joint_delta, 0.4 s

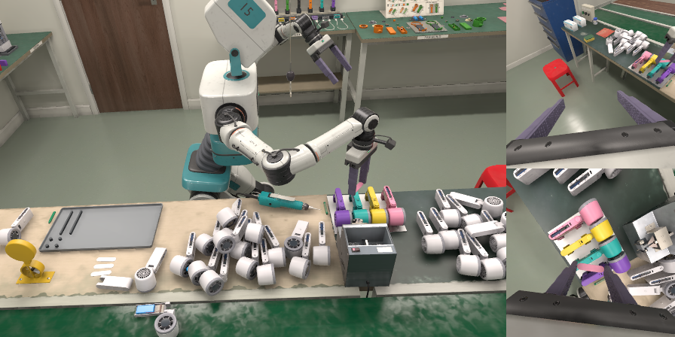R joints 97 62 -82 90 -87 104 -113, 477 -388 868, 0 0 -100, -63 -77 0, 65. L joints 108 50 -70 117 89 -78 39, 493 111 1045, 59 -38 -71, -54 -84 0, 128. Torso joints 205. Base. Camera 191 -1412 1752, -5 79 -61, 100 1 -6

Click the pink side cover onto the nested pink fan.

R500501500501500500500495 L500500500501500500501500 B559500501
